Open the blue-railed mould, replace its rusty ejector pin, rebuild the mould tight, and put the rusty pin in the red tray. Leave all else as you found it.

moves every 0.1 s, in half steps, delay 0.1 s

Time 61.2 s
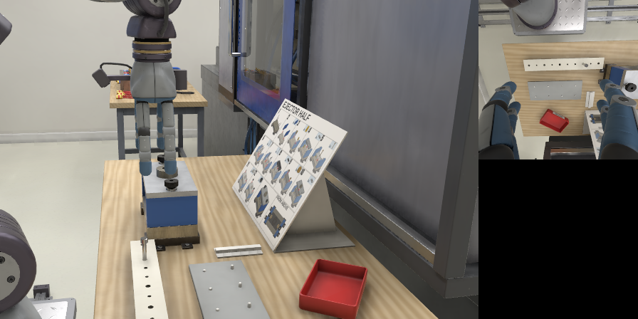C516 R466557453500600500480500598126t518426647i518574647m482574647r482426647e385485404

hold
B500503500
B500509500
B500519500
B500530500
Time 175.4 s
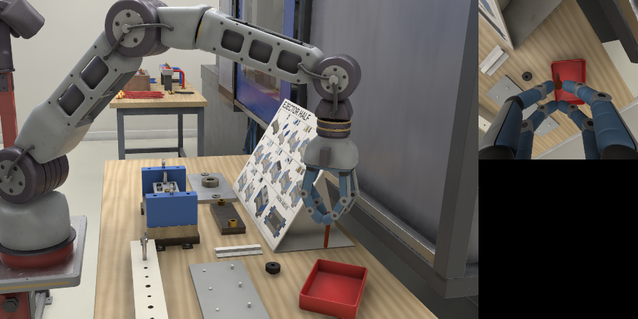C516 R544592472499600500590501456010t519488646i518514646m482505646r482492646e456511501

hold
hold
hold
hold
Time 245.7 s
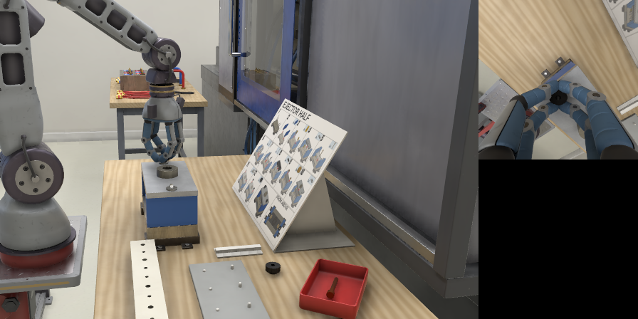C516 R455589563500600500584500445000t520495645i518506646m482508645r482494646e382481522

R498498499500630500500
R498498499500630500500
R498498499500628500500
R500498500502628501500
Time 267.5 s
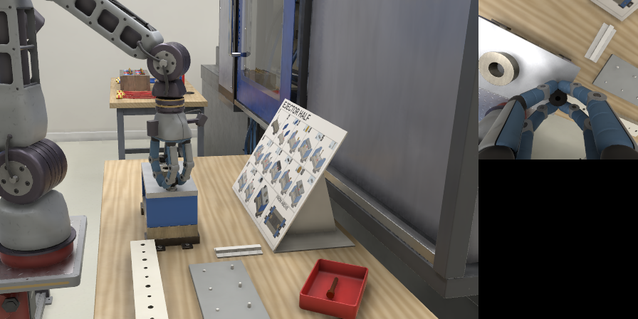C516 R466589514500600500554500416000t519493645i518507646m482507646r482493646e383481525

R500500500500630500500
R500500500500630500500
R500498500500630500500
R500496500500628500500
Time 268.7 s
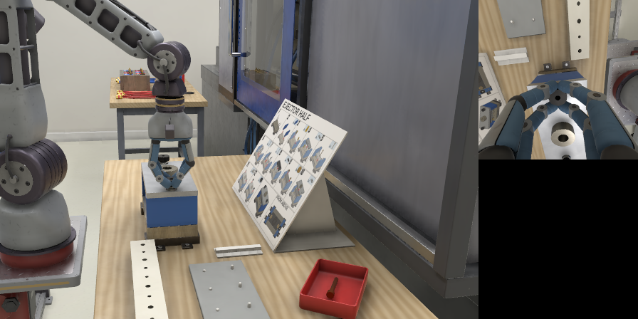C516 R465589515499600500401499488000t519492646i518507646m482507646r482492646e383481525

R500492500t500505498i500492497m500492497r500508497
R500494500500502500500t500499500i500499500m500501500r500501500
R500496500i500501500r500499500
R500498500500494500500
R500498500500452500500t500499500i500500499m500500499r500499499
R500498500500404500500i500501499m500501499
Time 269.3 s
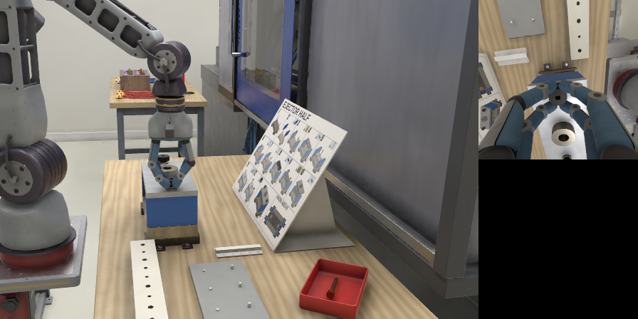C516 R465589515499600500401499488002t520491646i518509647m482509647r482490647e383481525

R500500500500378500500t499494500i500504499m500505499r500496499
R500500500500372500500t499489500i500508499m500511500r500492499
R498500499500372500500t499488500i500509499m500512500r500491499
R498500499500370500500t499494501i500506500r500495501
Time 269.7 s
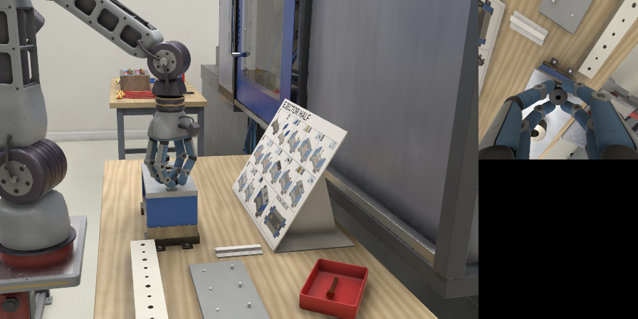C516 R466589515500600500435500424013t519485646i518514646m482513646r482486646e383481525

R500500500500370500500t500500501i500502501m500502501
R500500500500370500500
R500500500500372500500t500502500m500498500r500501500
R500500500500372500500i500499500
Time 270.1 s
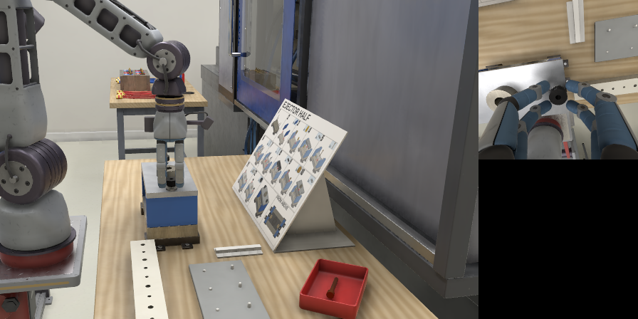C516 R466588515500600500519500402023t519480647i518520647m482520647r482481647e382481525

R500500500500372500500m500499500
R500500500500372500500
R500500500499372502500
R500500500499370502500
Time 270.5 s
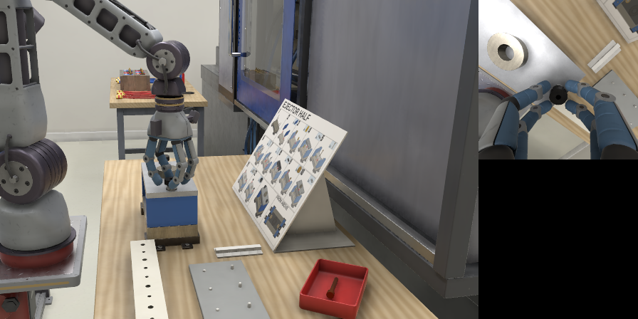C516 R465588515500600500588500453022t518481647i518519647m482519647r482481647e382481525

R500500500500370500500
R500500500500372500500
R500500500500372500500
R500500500500370500500
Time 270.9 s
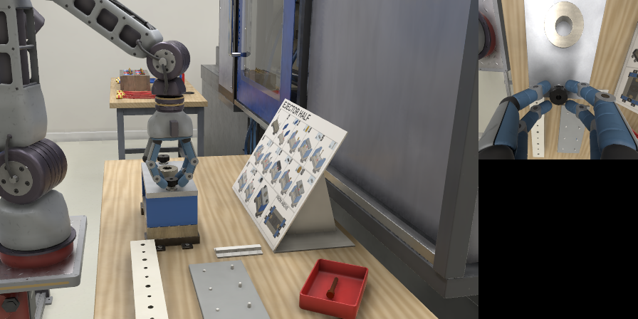C516 R465588514500600500592500539022t518481647i518519647m482519647r482481647e382481525

R500500500500370500500
R500500500499372502500
R500500500499372502500
R500500500500372500500
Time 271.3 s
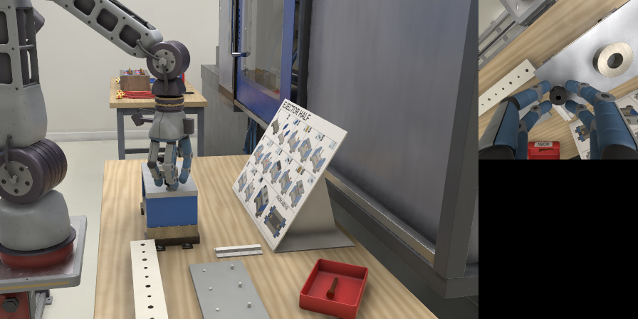C516 R465588515500600500527500596022t518481647i518519647m482519647r482481647e382481525

R500500500500370500500
R500500500500370500500
R500500500500372500500
R500500500500380500500
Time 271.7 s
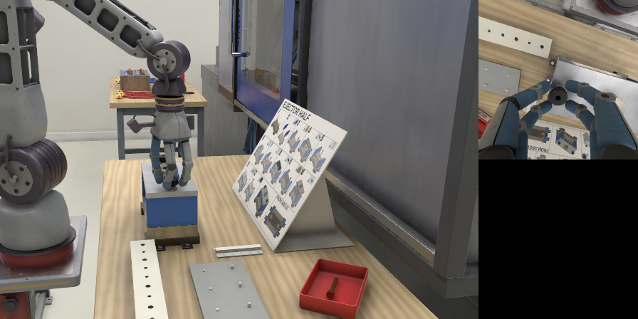C516 R465588515500600500442500581022t518481647i518519647m482519647r482481647e382481525

R500500500500420500500
hold
R500500500
R500500500500500500500
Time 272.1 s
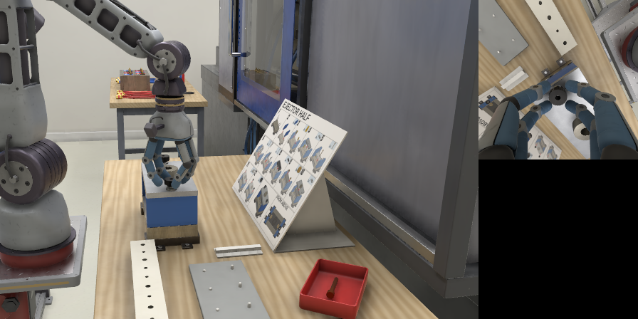C516 R465588514500600500407500536022t518481647i518519647m482519647r482481647e382481525

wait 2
Rt500504500i500496500m500496500r500504500
Rt500505500i500495500m500495500r500505500
R500500500500498500500t500505500i500495500m500494500r500505500
Rt500505500i500495500m500494500r500505500
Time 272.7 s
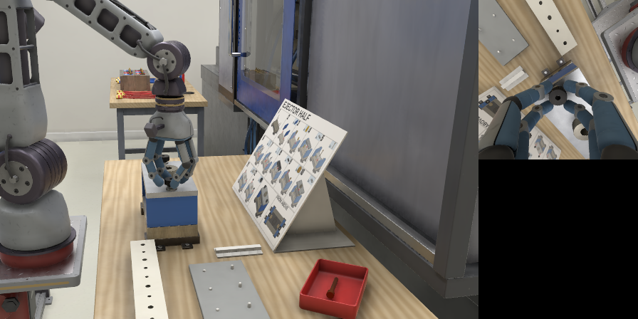C516 R465588514499600500407500536014t518485647i518516647m482515647r482485647e382481525

Rt500505500i500495500m500494500r500505500
R500500500500508500500t500505500i500495500m500494500r500505500
R500500500500548500500t500506500i500494500m500499500r500501500
R500500500500594500500t500506500i500497500m500500499
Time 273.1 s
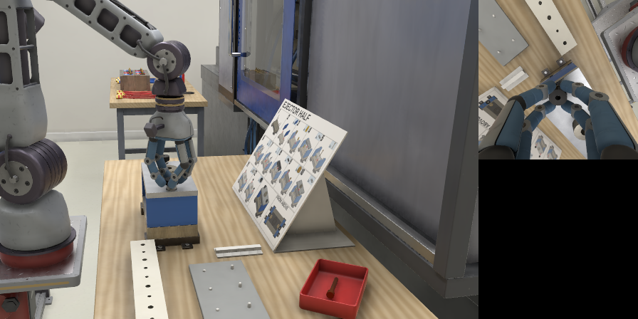C516 R465588515500600500408500540005t519490647i518511647m482511648r482488647e382481525

R500500500500622500500t500503498i500496498m500493497r500505498
R500502500500628500500t500507496i500490495m500486495r500512495
R500502500500630500500t500510494i500485492m500481492r500517492
R500500500500630500500t500511494i500484492m500482491r500517492
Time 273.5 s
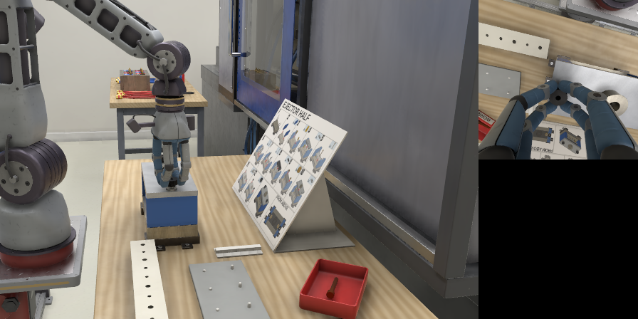C516 R465589515500600500467500594000t519492646i518508646m482509647r482491646e383481525

R500498500500630500500m500482492
R500498500500628500500
R498498499500628500500
R498498499500630500500t499509496m500483492r500516493
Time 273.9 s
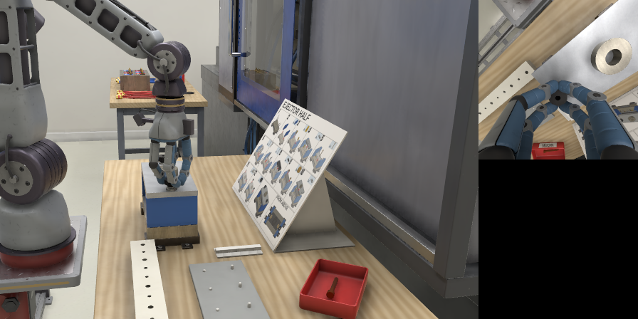C516 R466589515500600500552500585000t520494645i518507646m482508646r482492646e383481525

R498498499500630500500
R498498499500630500500
R498498499500628500500
R498498499500628500500
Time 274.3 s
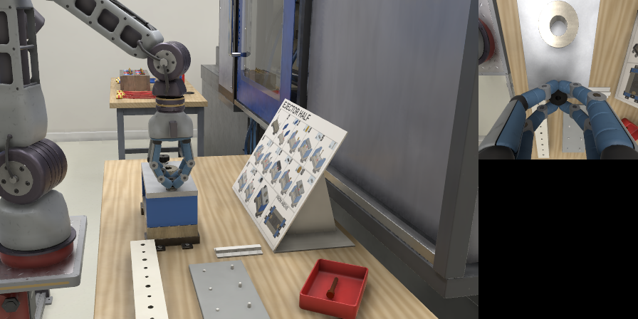C516 R466589515500600500599500512000t520495645i518507646m482508647r482492646e383481525

R498498499500630500500
R498498499500630500500
R498498499501630498500
R498498499501630498500
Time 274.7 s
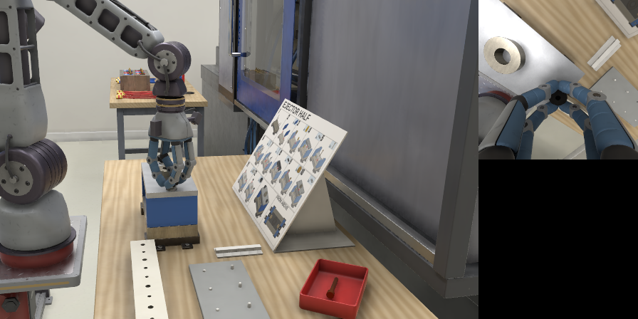C516 R466589515499600500572500430000t520494645i518507646m482508647r482492646e383481525

R497498500500630500500
R499500502500628500500
R499498502500628500500
R500498500500630500500
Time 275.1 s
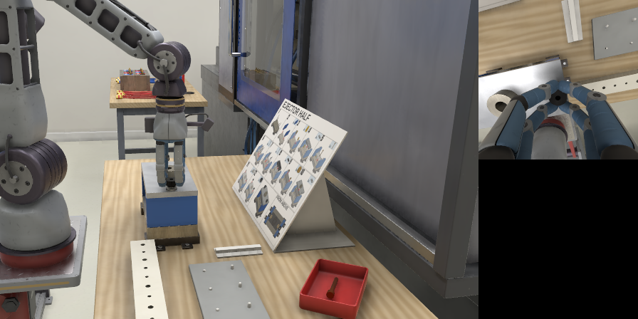C516 R466589514500600500491500400000t520495645i518507646m482508646r482492646e383481525

R500498500500630500500
R500498500500630500500
R500498500500628500500
R500498500500620500500
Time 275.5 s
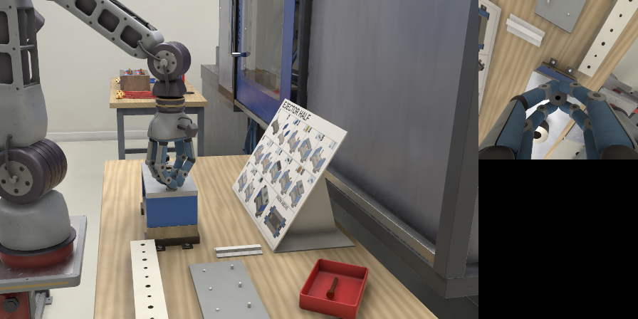C516 R465589514499600500416499445000t520495645i518507646m482508646r482492646e383481525

R500498500498580499500
hold
R500498500500506500500
hold
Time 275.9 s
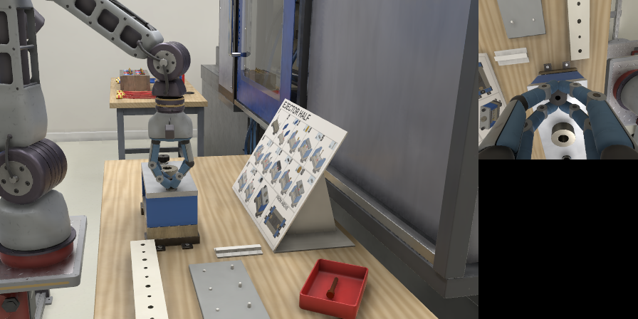C516 R465589515500600500401500488000t520495645i518507646m482508646r482492646e383481525

hold
Rt499507496i500488494m500486493r500513493
R500498500500502500500t499499499i500497498m500495497r500504497
Rt499490501i500508501m500507500r500493500
R500498500500494500500t499488501i500512501m500510500r500490500
R500498500498452499500t499488501i500513501m500511500r500490500
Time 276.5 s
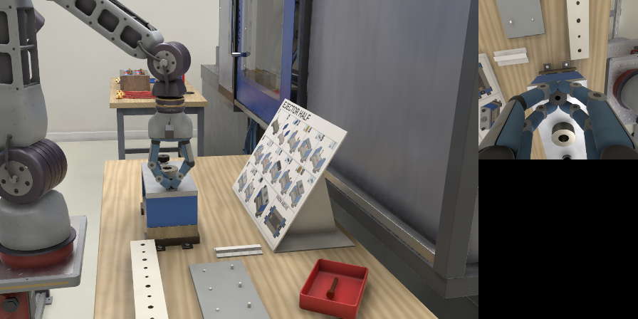C516 R465589514499600500401499489000t519492645i518508645m482509646r482490646e383481525

R500500500500404500500i500509501r500492501
R500502500500378500500t500498500i500503500m500503500r500497500
R500502500500372500500
R500500500500372500500i500499500r500501500
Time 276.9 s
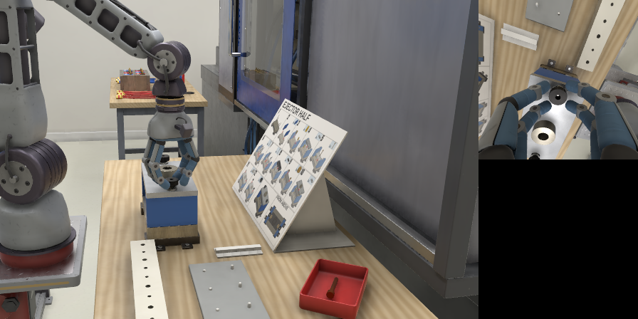C516 R466589514499600500420499440023t519480646i518520647m482519646r482480646e383481525

R500500500500370500500t500501500m500499500
R500500500500372500500
R500500500500372500500
R500500500500372500500
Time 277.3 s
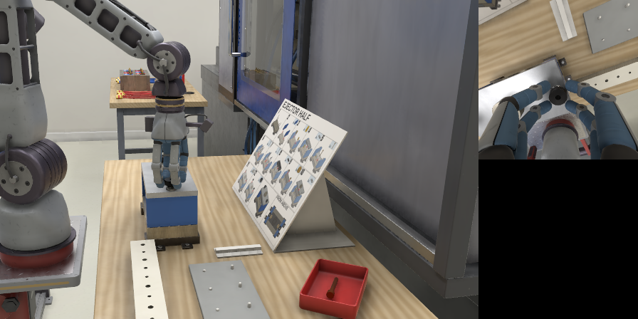C516 R465589515500600500497500400022t519481646i518519647m482519646r482481646e383481525

R500500500500370500500
R500500500500370500500
R500500500500370500500
R500500500500372500500
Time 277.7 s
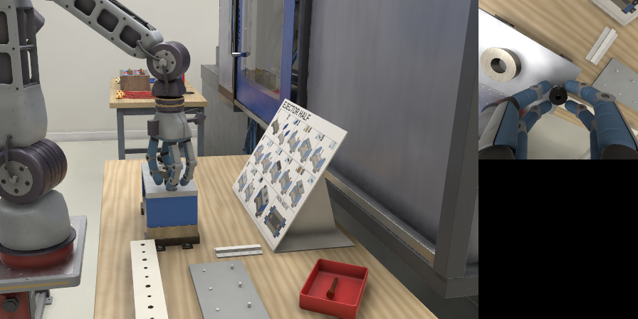C516 R466589515500600500576500435021t519482646i518519647m482518646r482481646e383481525

R500500500500372500500
R500500500499372502500
R500500500499372502500
R500500500500370500500
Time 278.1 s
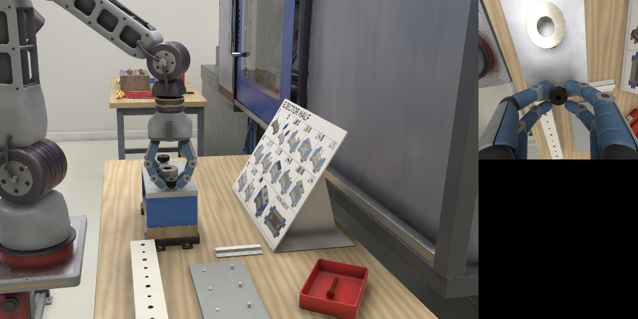C516 R465589515500600500598500518021t519482646i518519647m482518646r482481646e383481525

R500500500500370500500
R500500500500372500500
R500500500500372500500
R500500500500372500500
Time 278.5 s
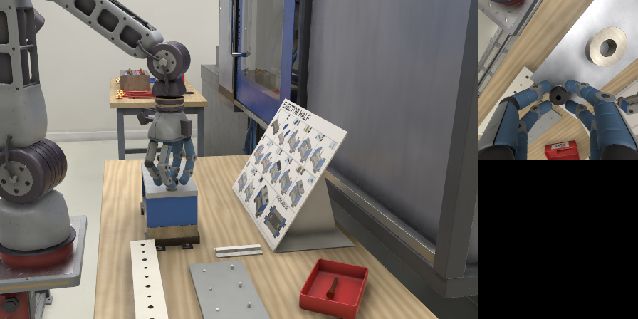C516 R466589515500600500548500588021t519482646i518519647m482518646r482481646e383481525

R500500500500370500500
R500500500499370502500
R500500500499372502500
R500500500500372500500
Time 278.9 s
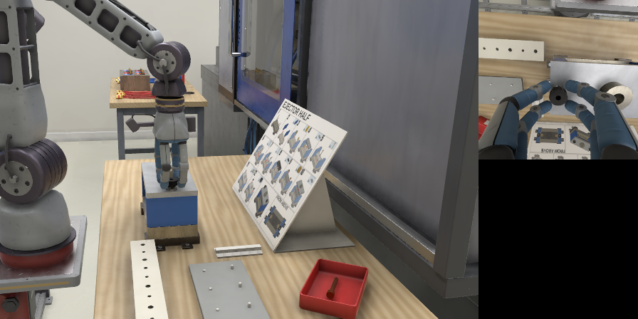C516 R465589514499600500461500592021t519482646i518519647m482518646r482481646e383481525

R500500500500380500500
R500500500500420500500
R500500500500466500500
hold
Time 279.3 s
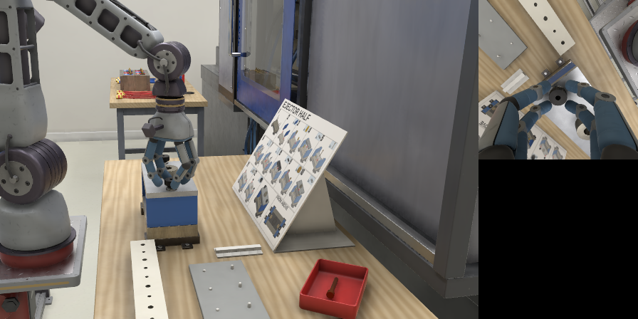C516 R465589515499600500408500539021t519482646i518519647m482518646r482481646e383481525

hold
hold
Rt500502500i500496500m500497500r500503500
Rt500504500i500495500m500496500r500504500
R500500500500498500500i500495500m500496500r500504500
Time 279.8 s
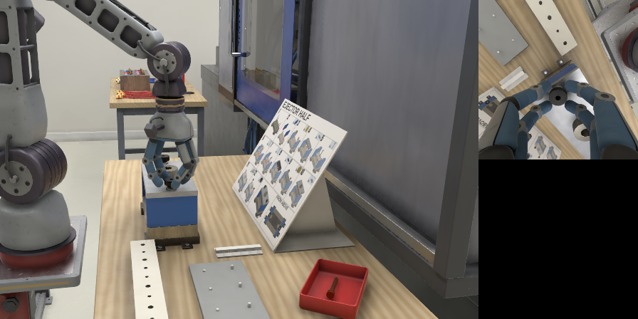C516 R465589514499600500407500537019t519483646i518517647m482517646r482482646e383481525

Rt500504500i500495500m500496500r500504500
R500500500500498500500t500504500i500495500m500496500r500504500
R500500500500506500500t500504500i500495500m500496500r500504500
R500500500500548500500t500504500i500495500m500496500r500505500
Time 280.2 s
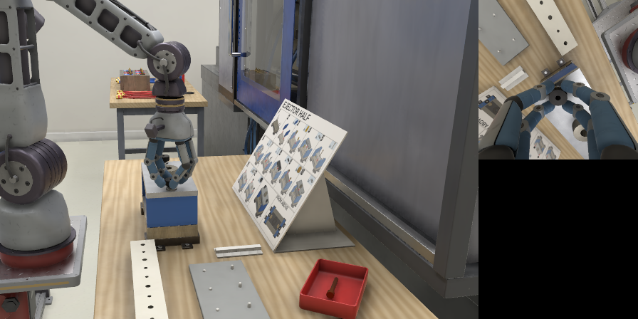C516 R465589514499600500407500536008t519488646i518511647m482513646r482487646e383481525

R500500500500596500500t500504500i500494500m500498500r500505500
R500500500500622500500t500499500i500494500m500501500r500505500
R500500500500628500500r500506500
R500500500500630500500r500506500
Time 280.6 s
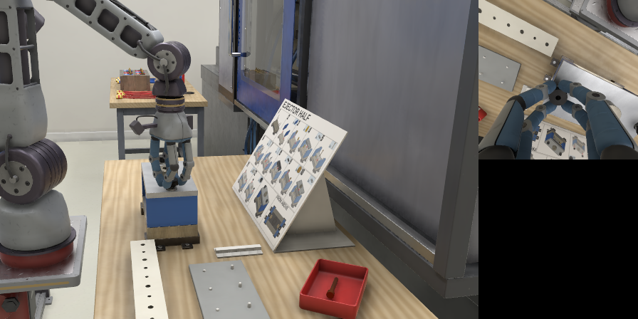C516 R465589515499600500446500584003t519489647i518508648m482513647r482490647e383481525

R500500500500630500500t500506498i500492496m500492497r500507496
R500502500500630500500t500510497i500485493m500486495r500513493
R500502500500628500500t500513495i500481489m500482492r500517490
R500500500500628500500
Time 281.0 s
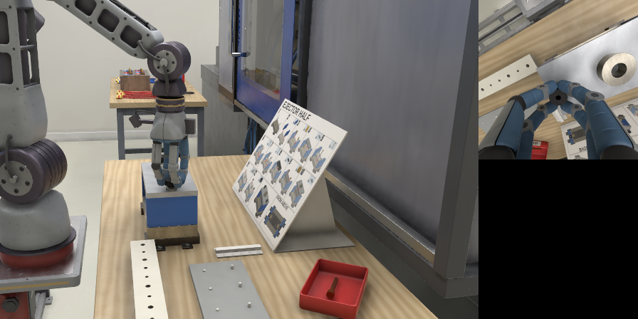C516 R466589515499600500533500594000t519492645i518506647m482510646r482492647e383481525

R500500500500630500500i500482491m500484493
R498498499500630500500
R498498499500630500500
R498498499500628500500
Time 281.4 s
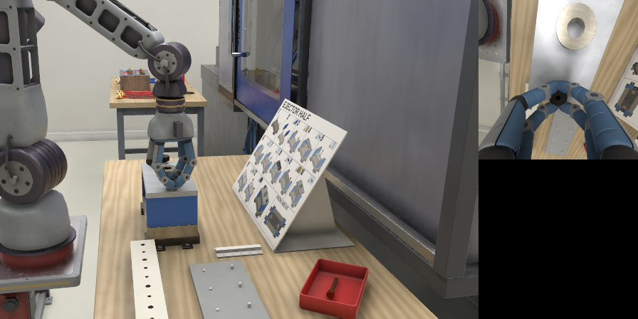C516 R466589515499600500594501534000t519495644i518505646m482508645r482493646e383481525

R498498499500628500500
R498498499500630500500
R498498499500630500500
R497498500500630500500
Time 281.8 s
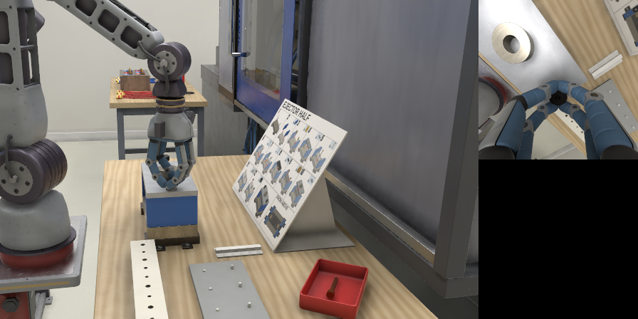C516 R466589515499600500585501448000t520495645i518505646m482507645r482493646e383481525

R497498500500630500500
R497498500500630500500
R497498500500628500500
R499498502500628500500
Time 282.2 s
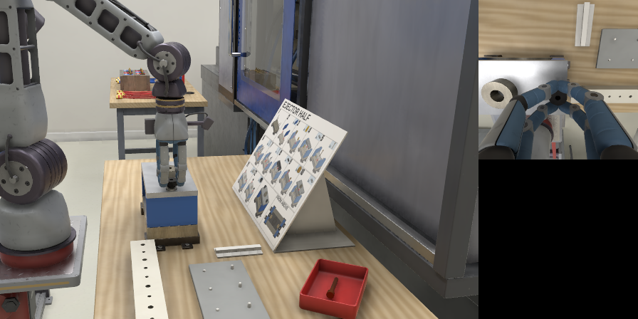C516 R466589514500600500512500401000t520495645i518504646m482507645r482493646e383481525

R499498502500630500500
R499498502500630500500
R500498500500628500500
R500498500500628500500
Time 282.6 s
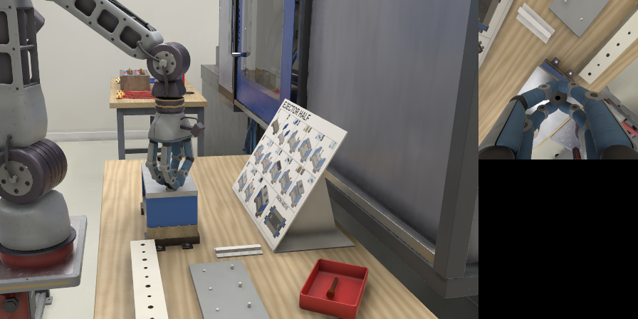C516 R465589514500600500430500428000t520495645i518504646m482507645r482493646e383481525

R500498500500622500500
R500498500500580500500
R500498500500534500500
hold
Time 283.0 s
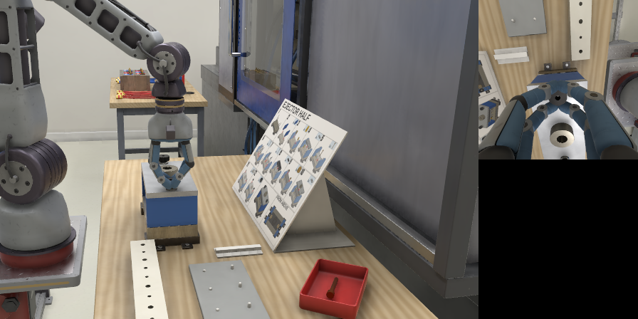C516 R465589515500600500401500488000t520495645i518504646m482507645r482492646e383481525

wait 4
R500496500
hold
hold
Rm500487494
R500496500500502500500t499502498i500491494m500492496r500510495
Rt499493501i500504499m500503500r500498499
R500496500500494500500t499487502i500513500m500510501r500491500
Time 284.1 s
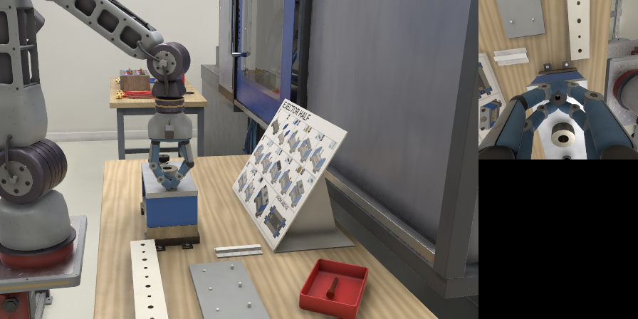C516 R465589515500600500401500489000t520495645i518504646m482507645r482492646e383481525

R501498498500452500500t499487502i500514500m500512501r500490500
R500498500500406500500t499489502i500514501m500511501r500490501
R500500500500378500500t500496501i500507501m500505501
R500500500500372500500t499500500i500502500m500501500r500498500
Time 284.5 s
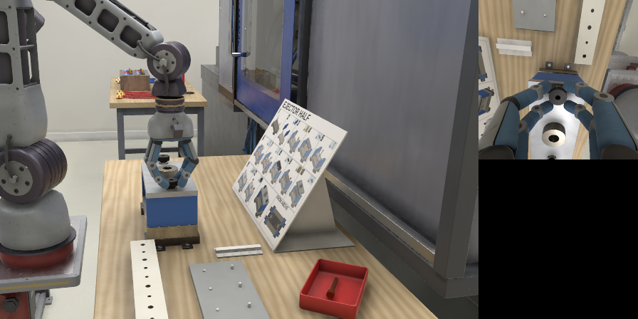C516 R466589514500600500409500459020t519481647i518518646m482518646r482482646e383481525

R500500500500370500500t500502500i500499500m500499500r500501500
R500500500500370500500i500498500
R500500500500372500500
R500500500500372500500
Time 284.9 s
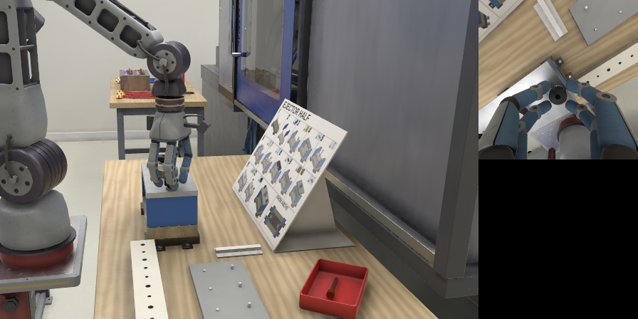C516 R465589514500600500475500403022t518481647i518519647m482519647r482481647e383481525

R500500500500372500500
R500500500500370500500
R500500500500370500500
R500500500500372500500
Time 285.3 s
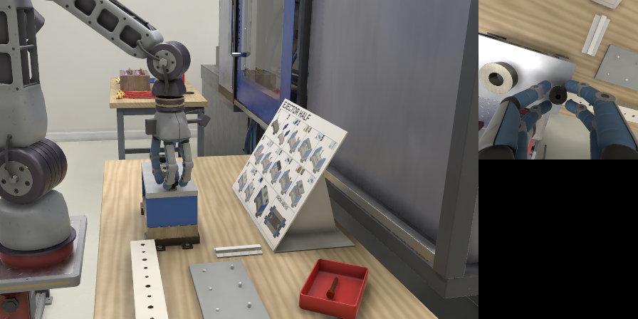C516 R466589514500600500559500419021t518482647i518518647m482519647r482481647e383481525

R500500500500372500500
R500500500500372500500
R500500500500370500500
R500500500500370500500
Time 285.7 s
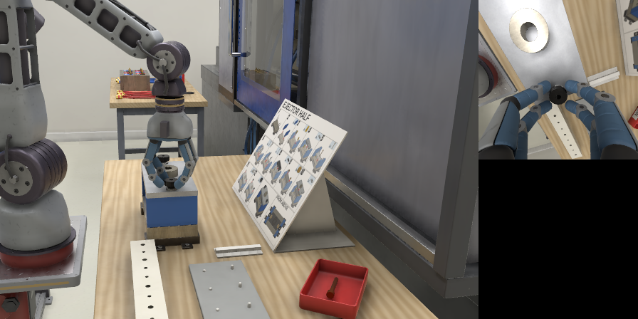C516 R466589514500600500600500495021t518482647i518518647m482519647r482481647e383481525

R500500500499372502500
R500500500499372502500
R500500500500370500500
R500500500500370500500
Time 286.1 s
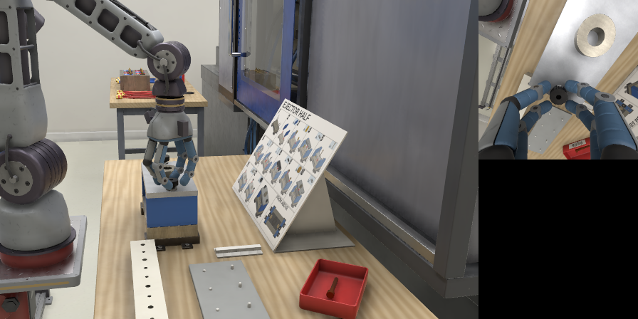C516 R465589514499600500566501575021t518482647i518518647m482519647r482481647e383481525

R500500500500372500500
R500500500500372500500
R500500500500372500500
R500500500500372500500
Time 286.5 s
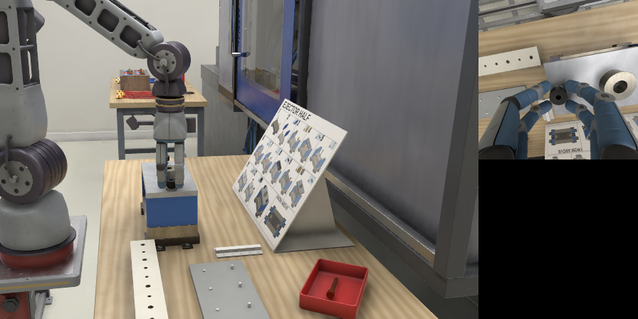C516 R465589514500600500483500599021t518482647i518518647m482519647r482481647e383481525

R500500500500370500500
R500500500500378500500
R500500500500420500500
hold
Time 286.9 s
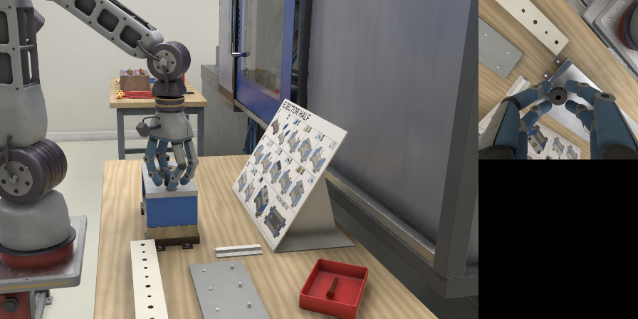C516 R465589514500600500413500550021t518482647i518518647m482519647r482481647e383481525

hold
R500500500500500500500
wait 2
Rt500504500i500496500m500497500r500503500
Rt500506500i500495500m500495500r500505500
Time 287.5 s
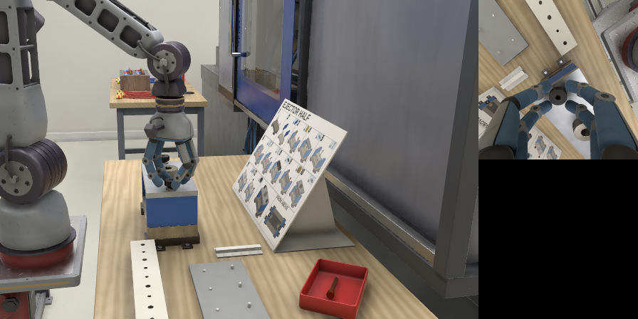C516 R465589514499600500407499537020t518482647i518518647m482519647r482481647e383481525

R500500500500498500500t500506500i500495500r500505500
Rt500506500i500495500m500495500r500505500
Rt500506500i500495500m500495500r500505500
R500500500500506500500t500506500i500495500m500495500r500505500
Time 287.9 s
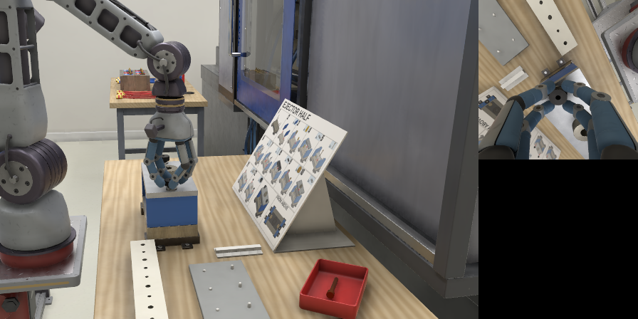C516 R465589514499600500407499536007t518489647i518513647m482513647r482486647e383481525

R500500500500548500500t500500499i500495500m500498500r500500499
R500500500500596500500i500494500m500500499
R500500500500624500500t500504499i500498499m500497499r500503499
R500500500500628500500t500509497i500493496m500490496r500510497
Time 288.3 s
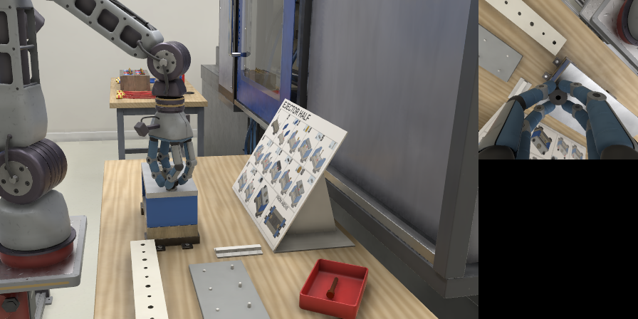C516 R465589514499600500430500571002t519489647i518508647m482513647r482487646e383481525

R502500501500628500500t500513495i500488493m500483493r500516494
R502500501500628500500t500512494i500484492m500481491r500518492
R500500500500630500500m500482492
R500500500500630500500
